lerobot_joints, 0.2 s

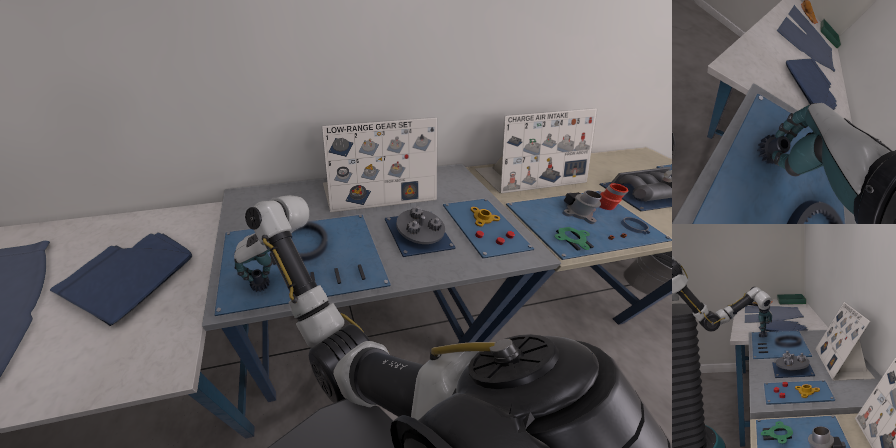R joints 30 -5 91 27 -98 -50, 533 -106 52, 0 0 -100, 48 88 0, 18, tips 15 30 124, 24 63 125, 5 63 125, -10 40 61, -21 39 55. Torso joints 401. Base. Head -33 43. Camera 67 -48 640, 60 -40 -69, -54 -84 1
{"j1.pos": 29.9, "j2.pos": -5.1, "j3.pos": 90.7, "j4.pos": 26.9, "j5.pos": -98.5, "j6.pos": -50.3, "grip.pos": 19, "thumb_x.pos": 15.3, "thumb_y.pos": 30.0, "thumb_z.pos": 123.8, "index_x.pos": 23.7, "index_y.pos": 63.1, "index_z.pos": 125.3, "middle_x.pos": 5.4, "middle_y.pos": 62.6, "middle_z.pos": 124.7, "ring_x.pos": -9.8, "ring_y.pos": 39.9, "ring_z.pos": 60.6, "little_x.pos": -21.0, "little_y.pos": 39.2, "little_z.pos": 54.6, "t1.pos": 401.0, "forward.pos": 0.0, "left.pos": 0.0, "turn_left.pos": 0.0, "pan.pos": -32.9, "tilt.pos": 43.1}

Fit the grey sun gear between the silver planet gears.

{"j1.pos": 30.9, "j2.pos": -5.1, "j3.pos": 92.4, "j4.pos": 27.1, "j5.pos": -100.9, "j6.pos": -49.0, "grip.pos": 3, "thumb_x.pos": 18.2, "thumb_y.pos": 55.7, "thumb_z.pos": 114.5, "index_x.pos": 21.6, "index_y.pos": 49.3, "index_z.pos": 120.6, "middle_x.pos": 5.2, "middle_y.pos": 50.9, "middle_z.pos": 119.7, "ring_x.pos": -9.8, "ring_y.pos": 40.0, "ring_z.pos": 58.9, "little_x.pos": -20.7, "little_y.pos": 39.2, "little_z.pos": 53.6, "t1.pos": 401.2, "forward.pos": 0.0, "left.pos": -0.1, "turn_left.pos": 0.0, "pan.pos": -32.9, "tilt.pos": 43.1}
